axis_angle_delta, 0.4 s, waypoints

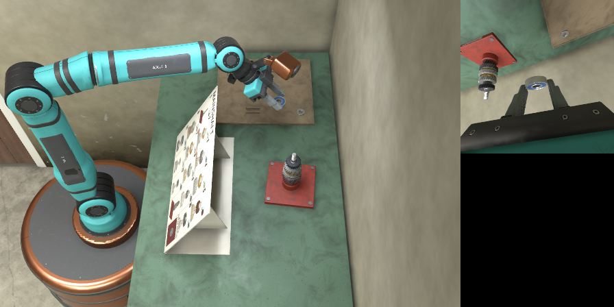R 716 105 202, 67 -12 -73, 19 98 1, 41. Base. Camera 653 -892 1399, -5 55 -83, 100 4 -4

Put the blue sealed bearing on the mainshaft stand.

position: 4.1 -17.4 1.4; rotation: -0.03 -0.01 -1.00 17.3; gripper: 3.1
base: 0.0 0.0 0.0
